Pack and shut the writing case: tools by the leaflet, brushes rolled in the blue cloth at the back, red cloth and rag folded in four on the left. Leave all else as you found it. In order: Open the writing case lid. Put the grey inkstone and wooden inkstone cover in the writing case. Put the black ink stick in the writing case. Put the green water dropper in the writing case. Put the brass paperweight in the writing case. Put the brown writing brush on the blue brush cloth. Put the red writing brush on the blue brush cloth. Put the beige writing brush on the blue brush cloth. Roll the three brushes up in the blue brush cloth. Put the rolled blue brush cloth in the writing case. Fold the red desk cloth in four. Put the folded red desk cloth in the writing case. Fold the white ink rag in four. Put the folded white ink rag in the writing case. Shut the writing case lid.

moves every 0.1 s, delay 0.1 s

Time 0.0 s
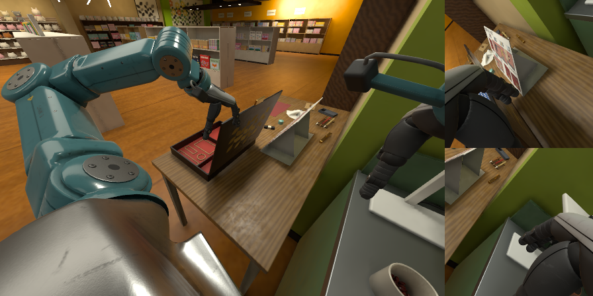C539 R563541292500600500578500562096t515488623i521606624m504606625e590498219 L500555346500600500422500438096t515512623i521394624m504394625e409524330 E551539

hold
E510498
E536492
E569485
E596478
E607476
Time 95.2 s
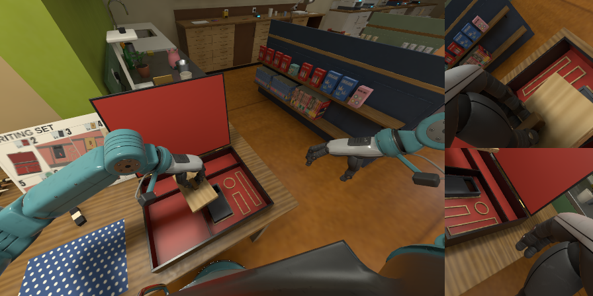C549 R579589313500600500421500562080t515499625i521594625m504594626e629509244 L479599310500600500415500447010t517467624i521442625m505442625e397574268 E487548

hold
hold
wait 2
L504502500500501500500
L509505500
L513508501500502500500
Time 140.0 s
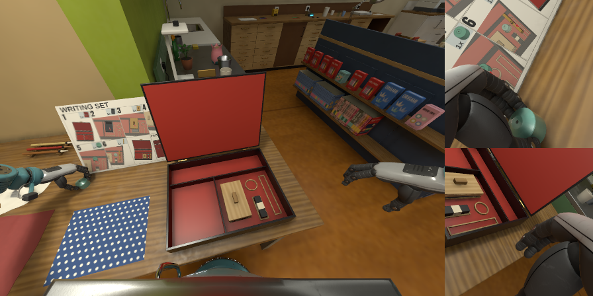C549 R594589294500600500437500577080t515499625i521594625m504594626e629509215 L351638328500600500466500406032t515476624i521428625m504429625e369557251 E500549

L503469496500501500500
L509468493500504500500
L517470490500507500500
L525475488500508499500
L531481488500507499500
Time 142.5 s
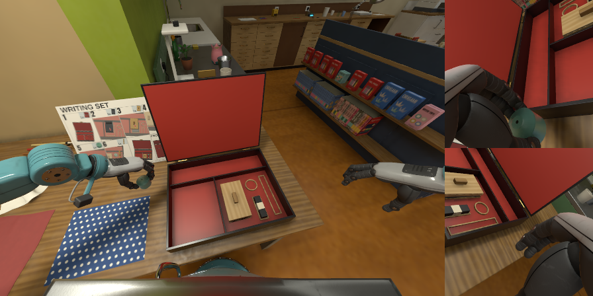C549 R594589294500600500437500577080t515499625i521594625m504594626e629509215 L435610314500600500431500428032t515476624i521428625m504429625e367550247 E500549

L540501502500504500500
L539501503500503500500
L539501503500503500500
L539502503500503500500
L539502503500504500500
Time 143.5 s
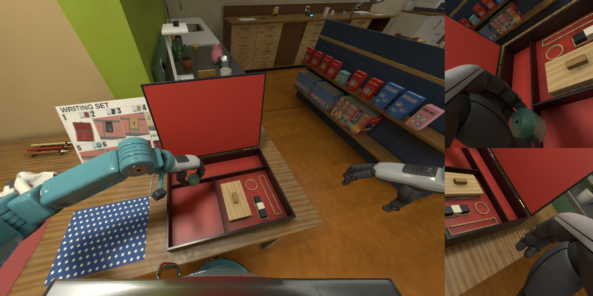C549 R594589294500600500437500577080t515499625i521594625m504594626e629509215 L476611317500600500422500437032t515476624i521428625m504429625e392577274 E500549

L539503505500504500500
L539503505500504499500
L539504506500504500500
L539504506501504500500
L538504507501504500500
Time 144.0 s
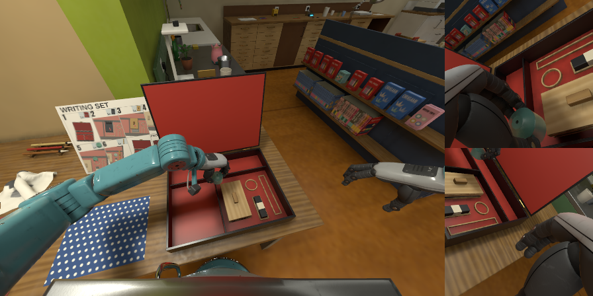C549 R594589294500600500437500577080t515499625i521594625m504594626e629509215 L497613320500600500418499442032t515476624i521428625m504429625e410582285 E500549

L538505507500503499500
L536510507500503499500
L534516507
L531522506501502500500
L528525505500502500500
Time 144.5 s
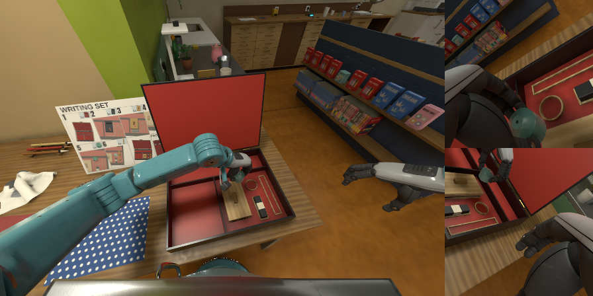C549 R594589294500600500437500577080t515499625i521594625m504594626e629509215 L517618324500600500415500447032t515476624i521428625m504429625e428583290 E500549

L524526505500502500500
L521524505500502499500
L517519504
L512514503
L507507501501500500500
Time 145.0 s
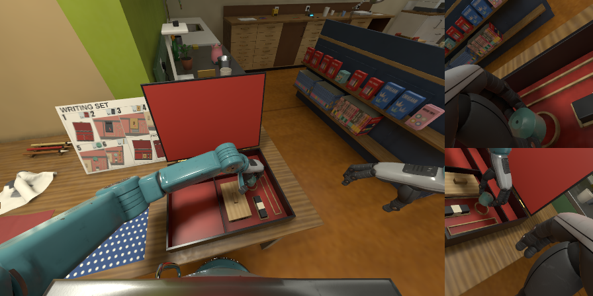C549 R594589294500600500437500577080t515499625i521594625m504594626e629509215 L529630326500600500413500450032t515476624i521428625m504429625e441586289 E500549

L502502500
hold
hold
L500501500
L500503499
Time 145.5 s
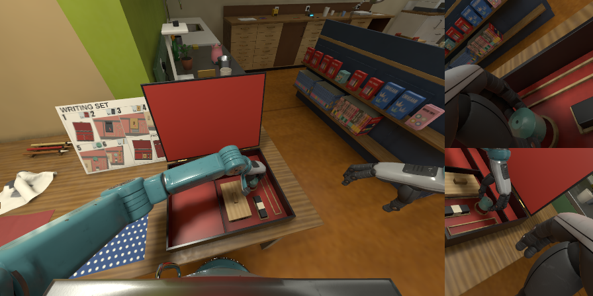C549 R594589294500600500437500577080t515499625i521594625m504594626e629509215 L531632326500600500413500450032t515476624i521428625m504429625e442586288 E500549

L500504499
L500505499
L500506499
L500506499
L499506500
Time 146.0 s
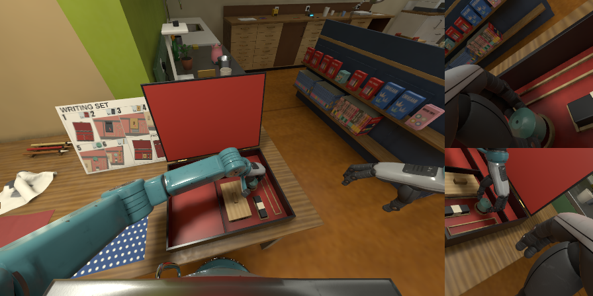C549 R594589294500600500437500577080t515499625i521594625m504594626e629509215 L531635326500600500413500450032t515476624i521428625m504429625e443587288 E500549

L499506500
L500505500t500487497
hold
L500501500
L500501500
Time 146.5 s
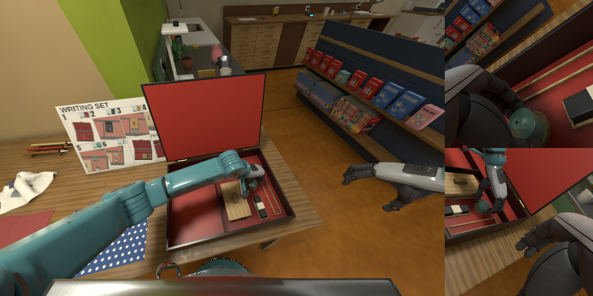C549 R594589294500600500437500577080t515499625i521594625m504594626e629509215 L531637326500600500413500450032t514476624i521428625m504429625e443588287 E500549

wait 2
Lt501493499i500506499m500502500
Lt501500500i500501500m500501500
Lt500501500i500499500m500499500
Lt500501500i500498500m500498500
Lt500502500i500498500m500497500
Lt500502500i500497500m500497500
Lt500508500i500493500m500494500
Lt501508500i500495500
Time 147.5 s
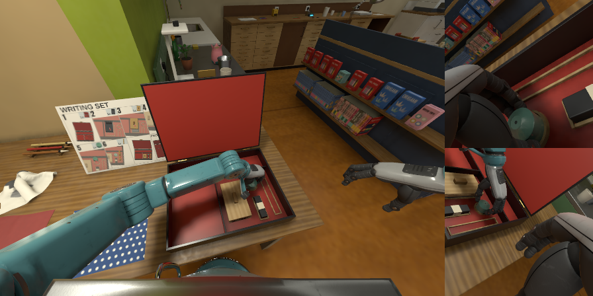C549 R594589294500600500437500577080t515499625i521594625m504594626e629509215 L531637326500600500413500450039t514479624i521425625m504425625e443588287 E500549

hold
hold
Lm501499500
hold
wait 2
L500491500
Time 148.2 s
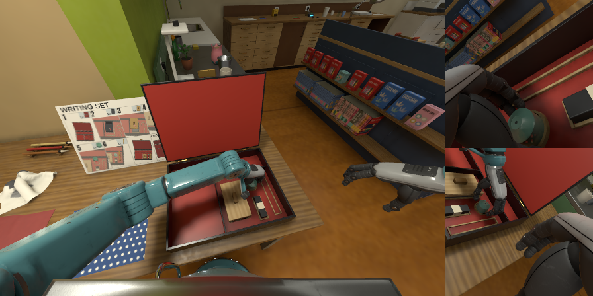C549 R594589294500600500437500577080t515499625i521594625m504594626e629509215 L531637326500600500413500450052t515487624i521420625m504420625e443588287 E500549

L500481500
L500473500
L498470499e496489510
L491467497500498500500
L483468495500497500500
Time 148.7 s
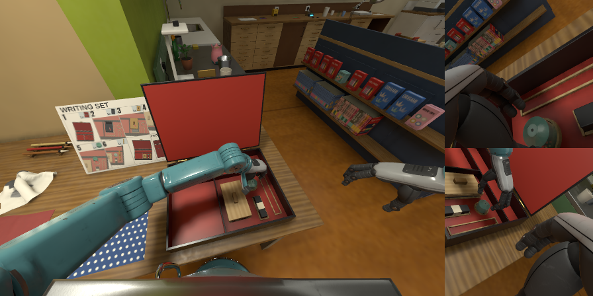C549 R594589294500600500437500577080t515499625i521594625m504594626e629509215 L531627326500600501413500450052t515487624i521420625m504420625e441585290 E500549

L475472494499497500500
L470477492499497500500
L467480491499497501500
L466482491500496501500
L466482492500495500500
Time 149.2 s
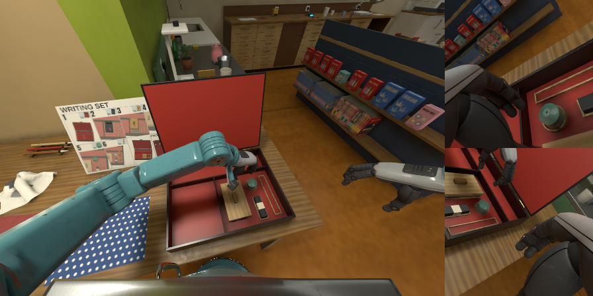C549 R594589294500600500437500577080t515499625i521594625m504594626e629509215 L517613322500600500416500445052t515487624i521420625m504420625e429582291 E500549

L466483492499494500500
L465484494499494500500
L464485496500493501500
L463486497500493501500
L463487498500493500500
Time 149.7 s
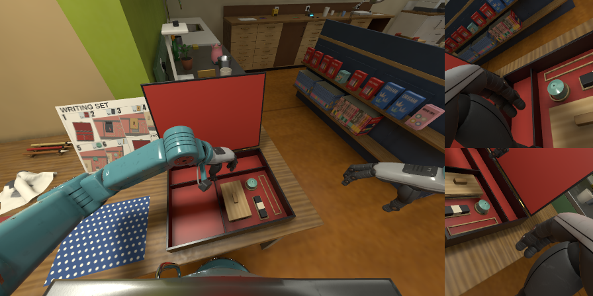C549 R594589294500600500437500577080t515499625i521594625m504594626e629509215 L499604319500600500423500436052t515487624i521420625m504420625e413581287 E500549

L463487499500494500500
L463488499499494500500e469487489
L463488499499493500500
L462489500500493501500
L462490499500494501500
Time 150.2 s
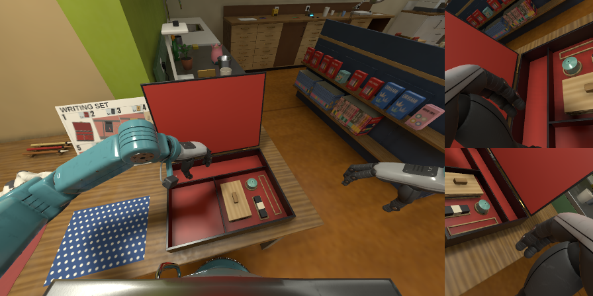C549 R594589294500600500437500577080t515499625i521594625m504594626e629509215 L479597318500600500431500427052t515487624i521420625m504420625e397575281 E500549

L462490499500494500500
L462489498500493500500
L462490498499493500500
L462490497499494500500
L462490495500494500500
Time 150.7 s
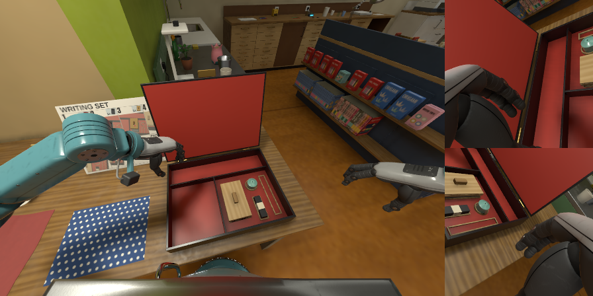C549 R594589294500600500437500577080t515499625i521594625m504594626e629509215 L459591318500600500441500419052t515487624i521420625m504420625e381567269 E500549

L463489494500493501500
L463489493500493501500
L463489491500494500500
L463490490500494500500
L463490490500494500500
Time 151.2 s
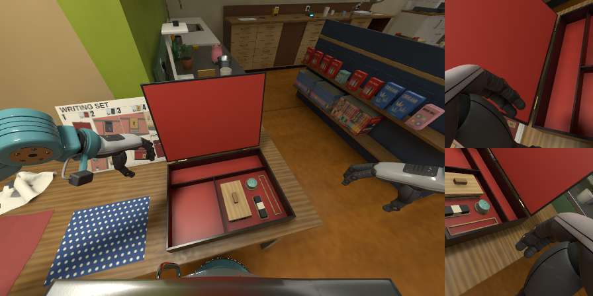C549 R594589294500600500437500577080t515499625i521594625m504594626e629509215 L438586314500600500451500413052t515487624i521420625m504420625e368551251 E500549

L463489490500494500500
L463489490499494500500
L463490490499494500500e507446463
L463490490500494500500
L462489490500494500500
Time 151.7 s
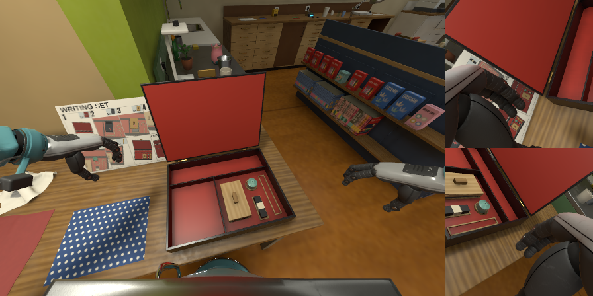C549 R594589294500600500437500577080t515499625i521594625m504594626e629509215 L419580309500600500460500408052t515487624i521420625m504420625e365520230 E500549

L462490490500494500500
L463490490500494500500
L463491489500494500500
L463491488500494500500
L463491488500494500500
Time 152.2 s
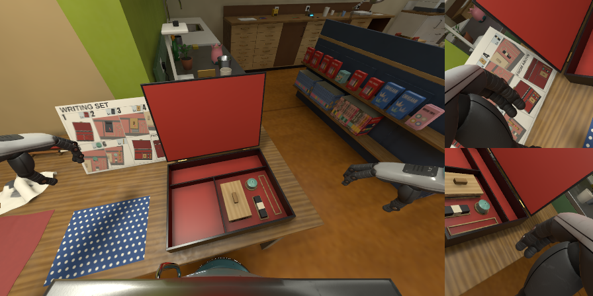C549 R594589294500600500437500577080t515499625i521594625m504594626e629509215 L399575303500600500470500404052t515487624i521420625m504420625e372506214 E500549

L464491488499494500500
L467492489499495501500
L470493490500495501500
L476494491500496500500
L482496493500497500500
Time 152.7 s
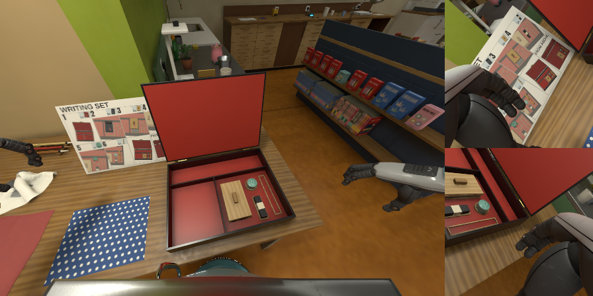C549 R594589294500600500437500577080t515499625i521594625m504594626e629509215 L381570298500600500480500402052t515487624i521420625m504420625e375507204 E500549

L490498496
L497499499
hold
hold
B500501500
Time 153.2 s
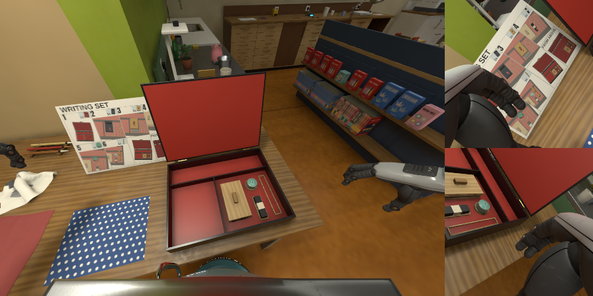C549 R594589294500600500437500577080t515499625i521594625m504594626e629509215 L376569296500600500483500401052t515487624i521420625m504420625e376507202 E500549

B498504497
B496511492
B492519487
B489528482
B487535477
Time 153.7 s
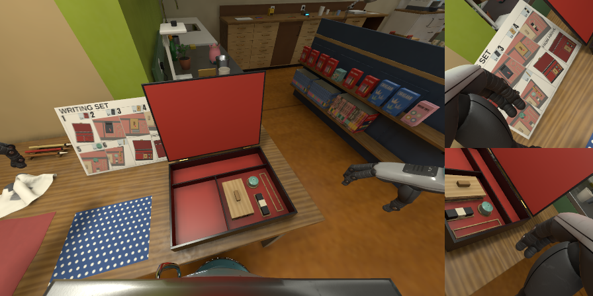C549 R594589294500600500437500577080t515499625i521594625m504594626e630509216 L376569296500600500483500401052t515487624i521420625m504420625e377507201 E500549

B485542472
B482547468
B481552465
B479557462
B478561460
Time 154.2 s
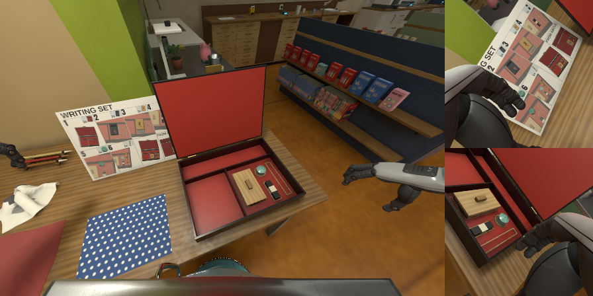C549 R594589294500600500437500577080t515499625i521594625m504594626e632509218 L376569296500600500483500401052t515487624i521420625m504420625e379507202 E500549

B477563458
B477565457
B477565456
B477565457
B478563458
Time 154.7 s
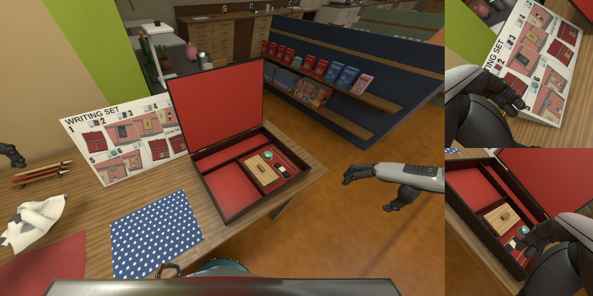C549 R594589294500600500437500577080t515499625i521594625m504594626e632509219 L376569296500600500483500401052t515487624i521420625m504420625e380507201 E500549

B479561459
B479557462
B480552465
B483547468
B485542472
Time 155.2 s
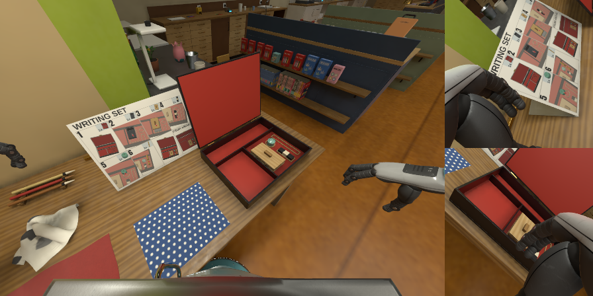C549 R594589294500600500437500577080t515499625i521594625m504594626e632509218 L376569296500600500483500401052t515487624i521420625m504420625e379507202 E500549

B487535477
B489527482
B492519486
B496512492
hold
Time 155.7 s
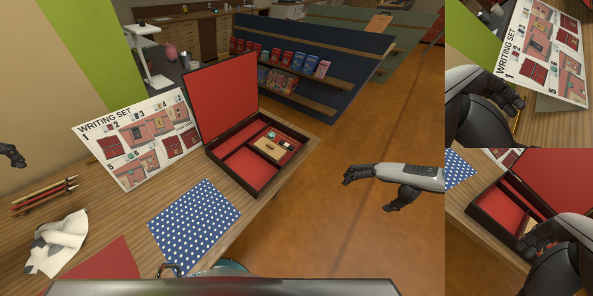C549 R594589294500600500437500577080t515499625i521594625m504594626e630509216 L376569296500600500483500401052t515487624i521420625m504420625e377507202 E500549

hold
hold
hold
hold
hold
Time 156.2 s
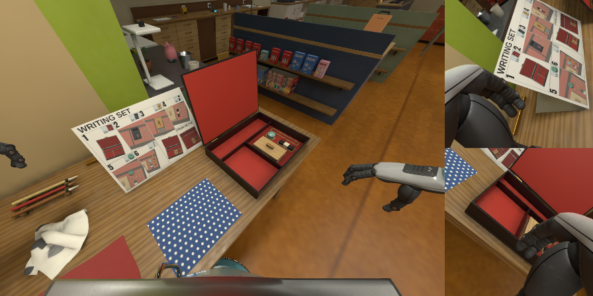C549 R594589294500600500437500577080t515499625i521594625m504594626e629509215 L376569296500600500483500401052t515487624i521420625m504420625e376507202 E500549

hold
hold
R500503500 L500503500e500503500
R500509500e501512499 L500509501e499513500
R500517501e501521499 L500517501e499523500
R500523501e500525501 L500524501e500526501
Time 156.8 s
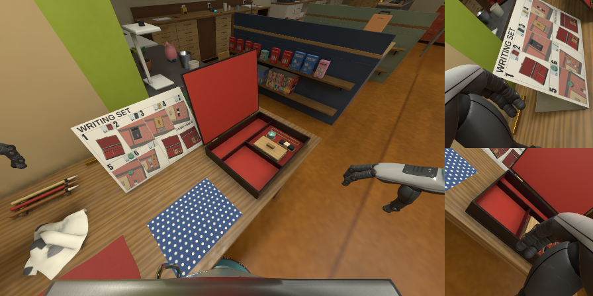C549 R594589293500600500437500577080t515499625i521594625m504594626e629510215 L376570295500600500483500401052t515487624i521420625m504420625e376508202 E500549

R500527500499500500500e500525502 L500527501499500500500e501526501
R500525500e499523501 L500525500e502525501
R500523500e498522500 L500523500e503524500
R500521500e497521499 L500521500e503524499
R500521500e497521499 L500521500e503525499
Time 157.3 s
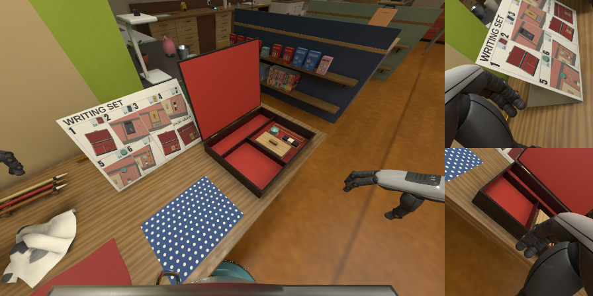C549 R594591289500600499437501577080t515499625i521594625m504594626e629511211 L376571292500600500483500401052t515487624i521420625m504420625e376510198 E500549

R500521500e497521499 L500521499e504524499
R500519499e496522497 L500519499e504524498
R500513499e495520494 L500513499501500500500e505523498
R500505499501500500500e496512495 Le503514497
Re499504497
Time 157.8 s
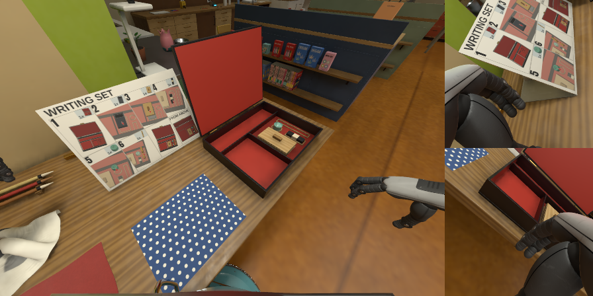C549 R594589284500600499437501577080t515499625i521594625m504594626e627510205 L376569286500600500483500401052t515487624i521420625m504420625e378511192 E500549

hold
hold
hold
E502499
E518493
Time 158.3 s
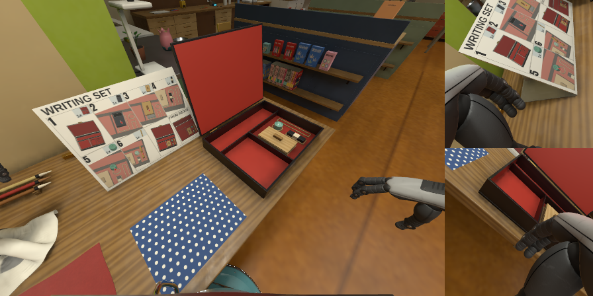C549 R594589284500600500437500577080t515499625i521594625m504594626e626511203 L376569286500600500483500401052t515487624i521420625m504420625e379512192 E500549

E546481
E580467
E609455
E625448
E626448
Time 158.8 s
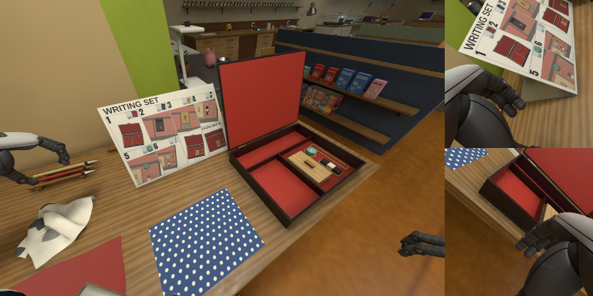C542 R605591253500600500461500592080t515499625i521594625m504594626e613513167 L396571317500600500456500410052t515487624i521420625m504420625e372514226 E516542

E610455
E581467
hold
hold
hold
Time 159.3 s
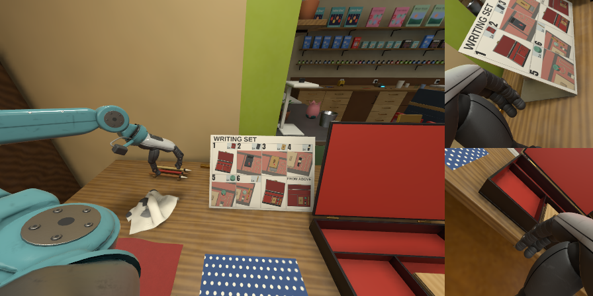C529 R601595193500600500514500599080t515499625i521594625m504594626e564518115 L455575355500600500416500446052t515487624i521420625m504420625e388518290 E547529

hold
hold
hold
hold
L500502507500501500500t500495500i500504500m500504500
L500503514500502500500i500505500m500505500
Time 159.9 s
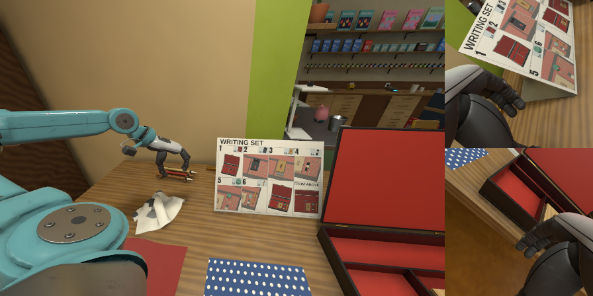C529 R601596191500600500516500599080t515499625i521594625m504594626e561518114 L458576356500600500415500448052t515487624i521420625m504420625e389519292 E549529

L501505521500503500500t500495500i500505500
L501506524500503500500t500496500i500505500m500505500
L501508527500503500500t500496500i500504500m500504500
L501508529500504500500i500503500
L502509530500505501500t500497500i500502500m500501500
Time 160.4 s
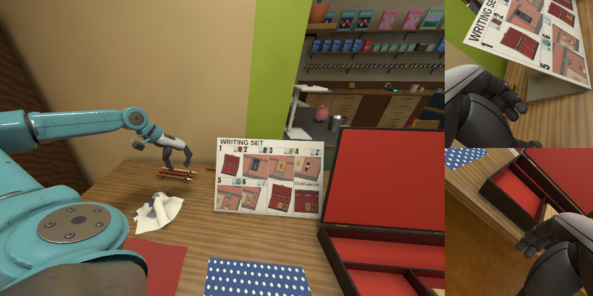C529 R601596191500600500516500599080t515499625i521594625m504594626e561518114 L459579368501600500412500453037t515480624i521428625m505427625e391523302 E549529

L502509530500505500500t500499500i500501500m500501500
L502509530500504500500t500497500i500502500
L501510530501504500500t501492499i500506499m500503500
L502510529501504500500t500500501i500499500m499500500
L502511529501504500500t500502500i500498500
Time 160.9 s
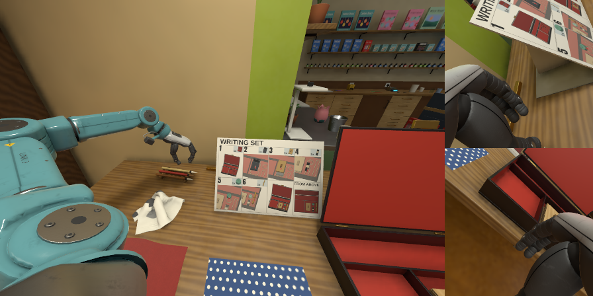C529 R601596191500600500516500599080t515499625i521594625m504594626e561518114 L460584384500600500408500460028t516474624i521432625m505430625e398530316 E549529

L505511528m500499500
L509511528
L513511526500500501500
L516511524
L519511522
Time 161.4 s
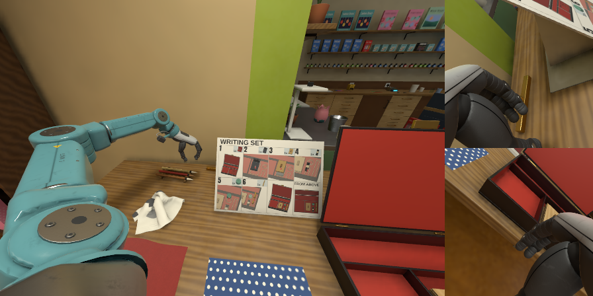C529 R601596191500600500516500599080t515499625i521594625m504594626e561518114 L464590399500600499407500463034t515478624i521429625m504429625e408538328 E549529

L520510521
L522510520
L523511519
L524511517
L524512516
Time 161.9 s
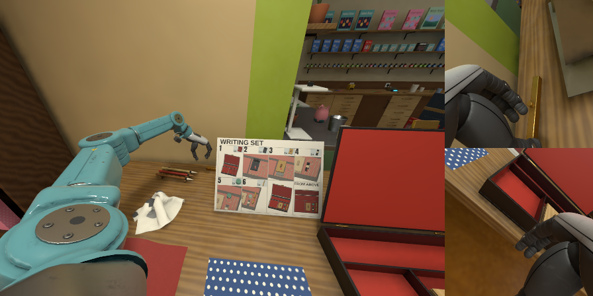C529 R601596191500600500516500599080t515499625i521594625m504594626e561518114 L475596409500600499407500463034t515478624i521429625m504429625e422546338 E549529

L524513515
L524514514
L525514512
L525514510
L524513508
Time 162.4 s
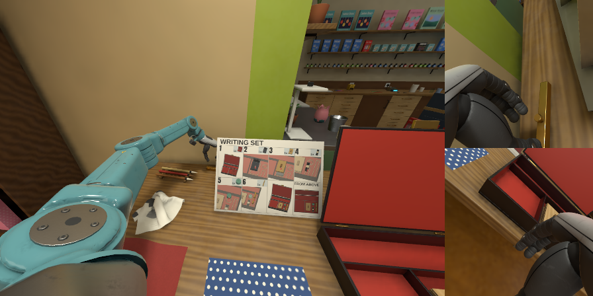C529 R601596191500600500516500599080t515499625i521594625m504594626e561518114 L489603416500600499407500463034t515478624i521429625m504429625e438552344 E549529

L522512506
L518510504
L513508503
L507504502
hold
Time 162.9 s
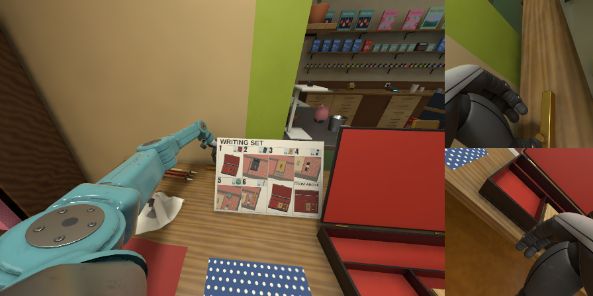C529 R601596191500600500516500599080t515499625i521594625m504594626e561518114 L498608419500600500407500463034t515478624i521429625m504429625e451554346 E549529

hold
hold
L499502501
L497505501
L497509501
L496511502
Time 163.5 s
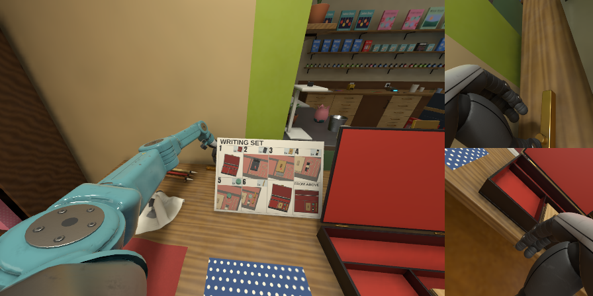C529 R601596191500600500516500599080t515499625i521594625m504594626e561518114 L498609419500600500407500463034t515478624i521429625m504429625e453555346 E549529

L497512502
L498512501
L499512500
L500512500
L500510500
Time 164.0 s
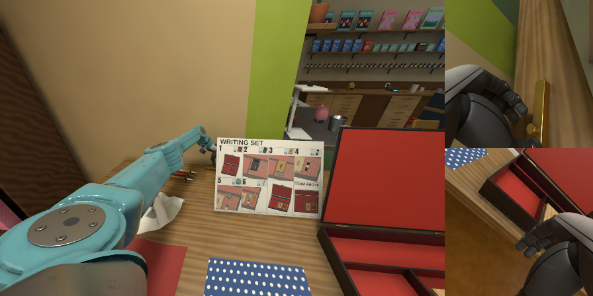C529 R601596191500600500516500599080t515499625i521594625m504594626e561518114 L496615420500600500407500463034t515478624i521429625m504429625e456557346 E549529

L501506500
L501503500
hold
hold
hold
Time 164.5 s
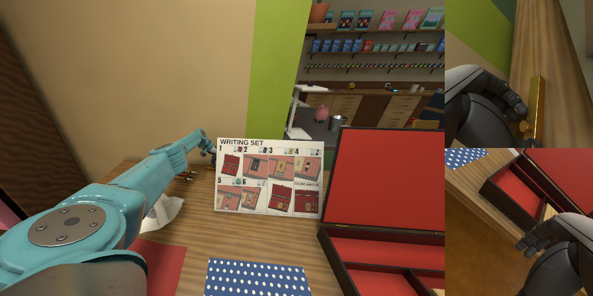C529 R601596191500600500516500599080t515499625i521594625m504594626e561518114 L496619420500600500407500463034t515478624i521429625m504429625e459558346 E549529

Lt500495500i500504500m500505500
hold
Li500504500m500505500
Lt500496500i500504500m500505500
Li500504500m500505500
Lt500497500i500504500m500505500
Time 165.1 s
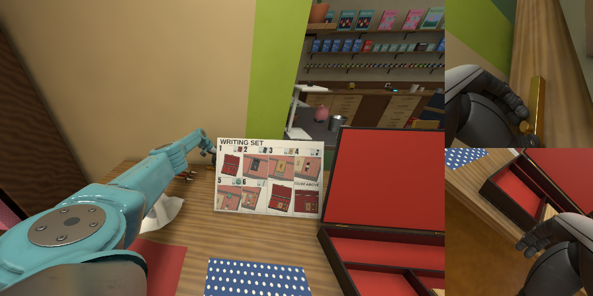C529 R601596191500600500516500599080t515499625i521594625m504594626e561518114 L496619420500600500407500463022t515472624i521434625m504436625e459558346 E549529

Lt500497500i500504500m500505500
Lt500497500i500504500m500505500
Lt500496500i500505500m500505500
Lt500496500i500505500m500505500
Lt499496500i500505500m500505500
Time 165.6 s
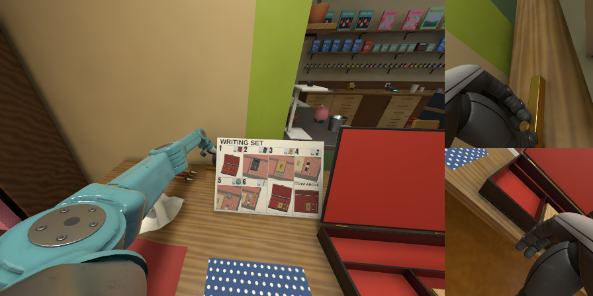C529 R601596191500600500516500599080t515499625i521594625m504594626e561518114 L496619420500600500407500463010t516467624i521441625m504443625e459558346 E549529

Lt499496500i501500500m500505500
Lt500495499i500504499m500502499
Lt502483494i499512495m500504497
Lt502478491i498516493m500506496
Lt502480491
Lt502479492i499516494m501507497
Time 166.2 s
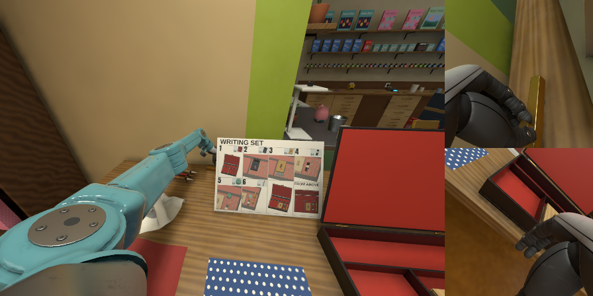C529 R601596191500600500516500599080t515499625i521594625m504594626e561518114 L496619420500600500407500463003t515463624i520443625m504447625e459558346 E549529

Li500517494
hold
Lm500506497
hold
hold
